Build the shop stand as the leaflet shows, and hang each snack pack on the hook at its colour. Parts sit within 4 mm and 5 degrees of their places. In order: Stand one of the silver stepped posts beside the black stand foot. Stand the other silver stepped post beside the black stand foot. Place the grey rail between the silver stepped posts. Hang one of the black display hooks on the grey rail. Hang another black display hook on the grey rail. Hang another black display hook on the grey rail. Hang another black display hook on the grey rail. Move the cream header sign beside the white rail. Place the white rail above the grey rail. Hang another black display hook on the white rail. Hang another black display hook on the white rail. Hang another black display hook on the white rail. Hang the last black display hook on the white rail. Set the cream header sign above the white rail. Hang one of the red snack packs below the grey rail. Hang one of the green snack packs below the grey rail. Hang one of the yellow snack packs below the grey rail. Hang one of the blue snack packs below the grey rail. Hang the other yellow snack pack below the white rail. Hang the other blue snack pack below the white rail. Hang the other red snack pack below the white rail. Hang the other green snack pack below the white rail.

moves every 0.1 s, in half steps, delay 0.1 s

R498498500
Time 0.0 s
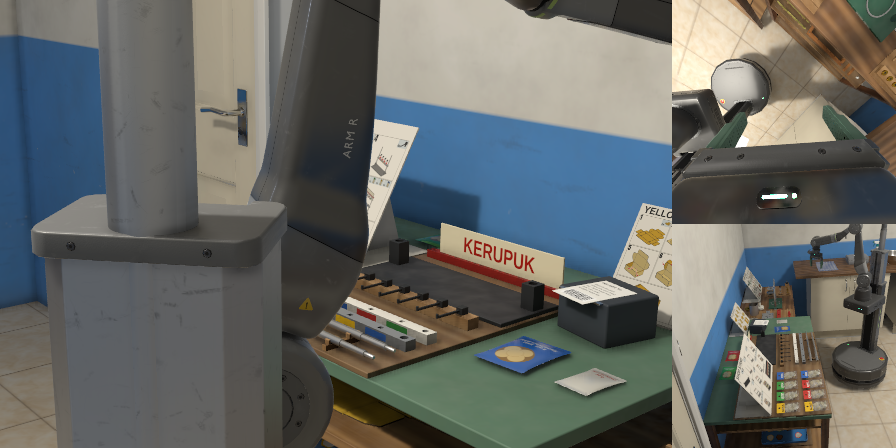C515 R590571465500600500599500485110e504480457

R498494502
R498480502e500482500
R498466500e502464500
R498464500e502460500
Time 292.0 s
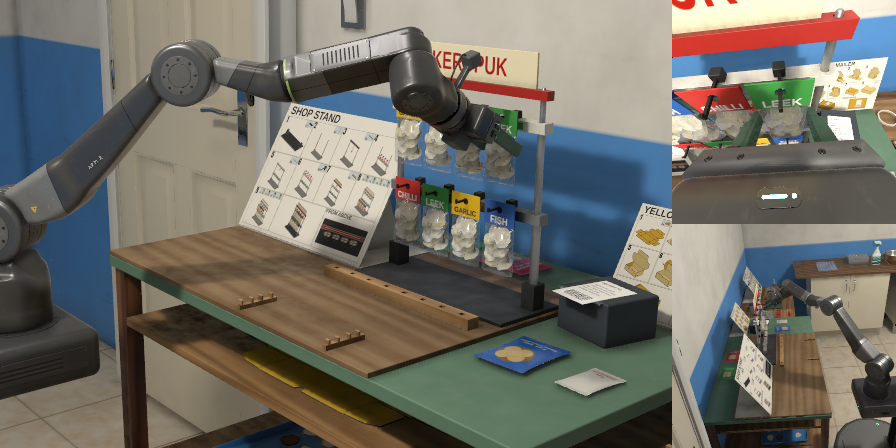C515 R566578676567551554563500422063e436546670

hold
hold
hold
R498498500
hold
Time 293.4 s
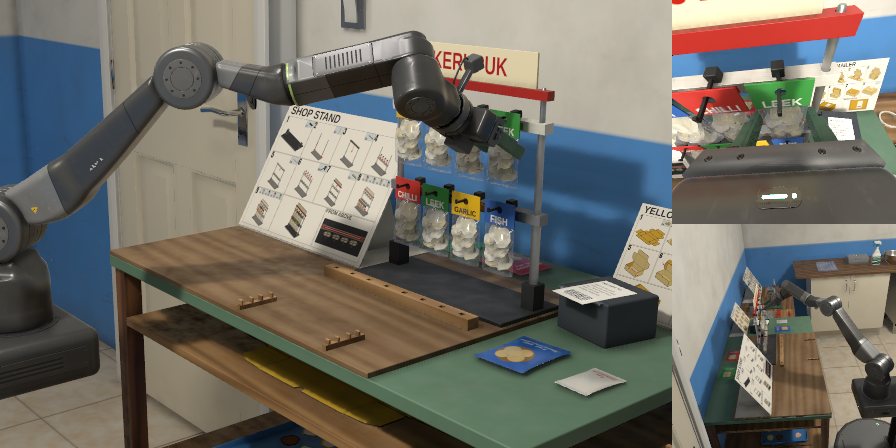C515 R567579677567551554563500422063e437547670

hold
hold
hold
hold
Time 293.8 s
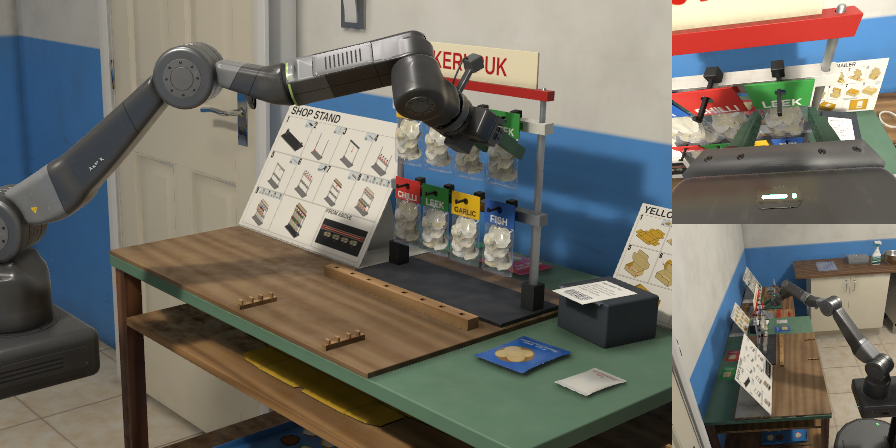C515 R567579676567551554563500422067e436547670

hold
R489498494
R480498487
R465496475
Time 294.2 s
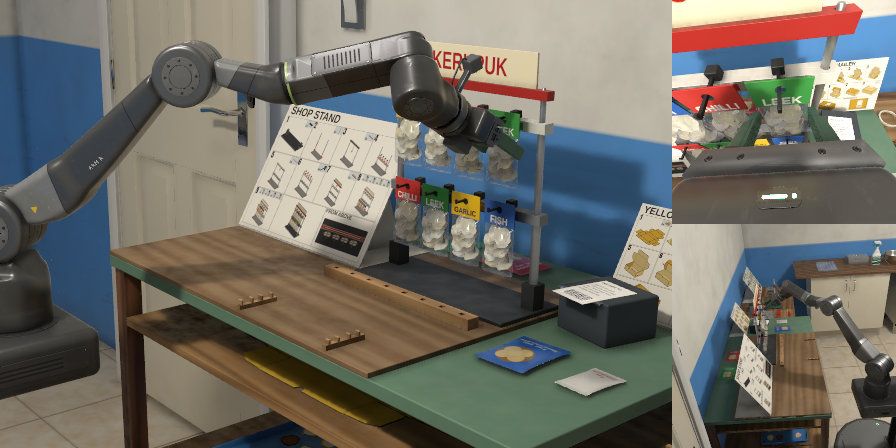C515 R565579675567551554563500422067e435545669

R455498463500500500540
R445498458500500500540
R442498456500500500540
R441496458500498500539
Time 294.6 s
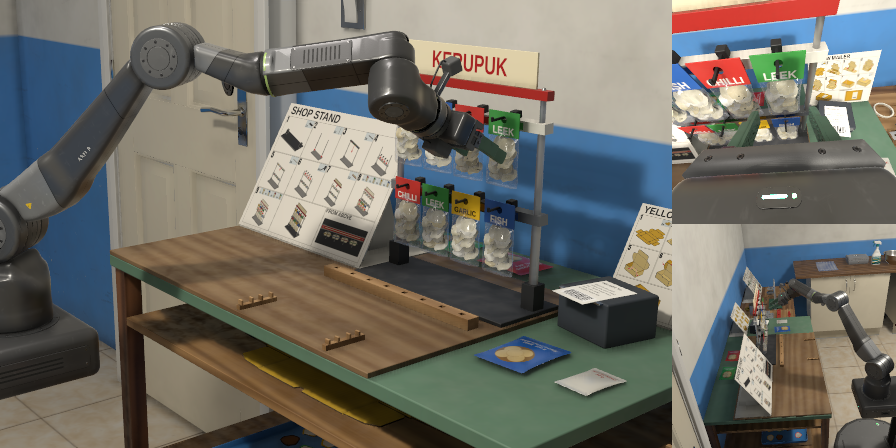C515 R555579666567550554563500422092e426536665

R447498458
R460498470
R472498482
R485498492
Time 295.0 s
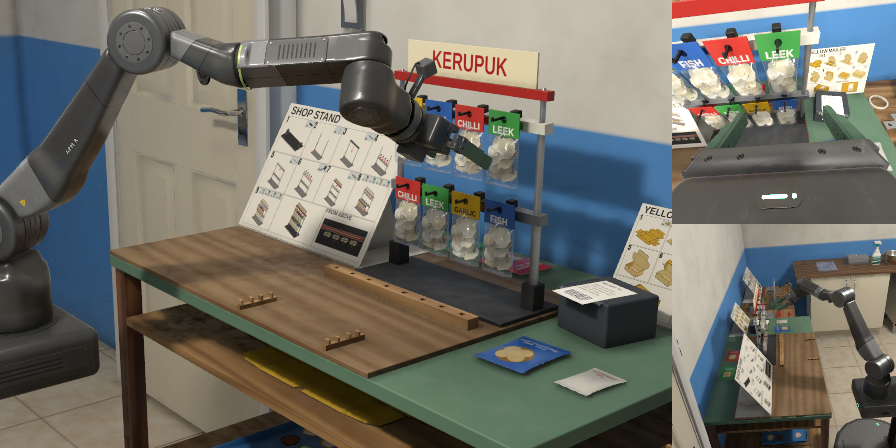C515 R546578659567550555563500423109e420532662

hold
hold
hold
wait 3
R492490513503500496460
